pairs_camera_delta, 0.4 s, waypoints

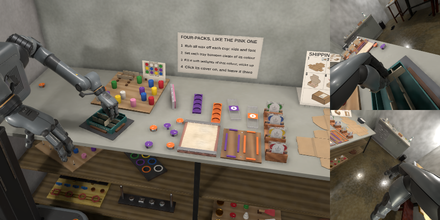R -309 97 850, 3 81 58, 98 9 -17, 96, tips 17 -13 122, 29 106 123, 6 107 125, -18 107 121. L -288 36 1709, 9 83 56, -84 -24 49, 0, tips 16 -41 123, 24 -55 125, 6 -55 125, -14 -42 56. Base. Camera 1883, -3 -81 -58

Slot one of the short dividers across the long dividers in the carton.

R: position x=+0 y=+0 z=+0 | L: position x=+0 y=+8 z=+5 thumb thumb_x=+3 thumb_y=-17 thumb_z=-7 index index_x=-1 index_y=+9 index_z=-4 middle middle_x=+0 middle_y=+9 middle_z=-5 ring ring_x=+0 ring_y=+0 ring_z=+0 | base forward=+0 left=+0 turn_left=+0.0
